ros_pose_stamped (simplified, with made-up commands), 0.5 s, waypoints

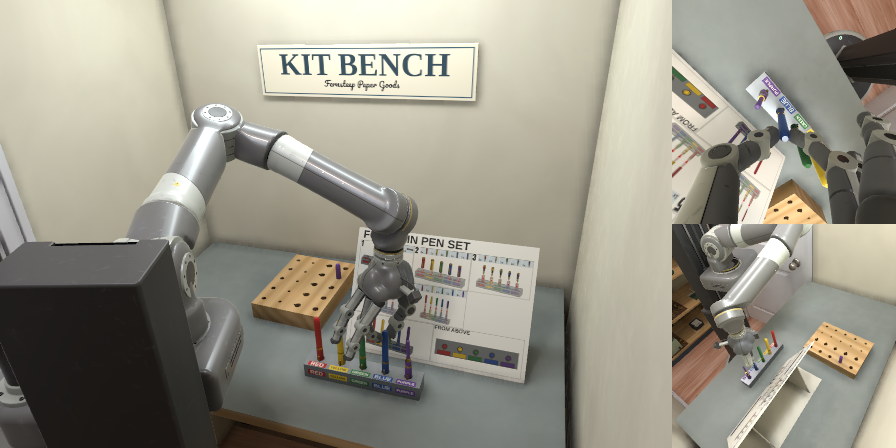R 302 -353 149, -4 6 -100, -52 85 8, 9, tips 0 -17 175, 30 102 173, 0 15 177, -30 100 173. Base. Camera -603 -365 875, 89 10 -45, 8 -100 -6
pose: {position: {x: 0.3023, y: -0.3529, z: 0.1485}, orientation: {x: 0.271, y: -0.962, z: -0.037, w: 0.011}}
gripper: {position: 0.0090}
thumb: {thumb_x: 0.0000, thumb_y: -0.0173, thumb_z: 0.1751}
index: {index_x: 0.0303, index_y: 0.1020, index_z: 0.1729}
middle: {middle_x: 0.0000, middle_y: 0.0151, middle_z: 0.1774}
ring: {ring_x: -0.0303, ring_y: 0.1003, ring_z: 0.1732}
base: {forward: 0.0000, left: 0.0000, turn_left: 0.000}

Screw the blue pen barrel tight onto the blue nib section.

pose: {position: {x: 0.3025, y: -0.3530, z: 0.1500}, orientation: {x: 0.270, y: -0.962, z: -0.037, w: 0.012}}
gripper: {position: 0.0135}
thumb: {thumb_x: 0.0000, thumb_y: -0.0198, thumb_z: 0.1752}
index: {index_x: 0.0303, index_y: 0.1011, index_z: 0.1735}
middle: {middle_x: 0.0000, middle_y: 0.0178, middle_z: 0.1778}
ring: {ring_x: -0.0303, ring_y: 0.1004, ring_z: 0.1737}
base: {forward: 0.0000, left: -0.0001, turn_left: 0.000}
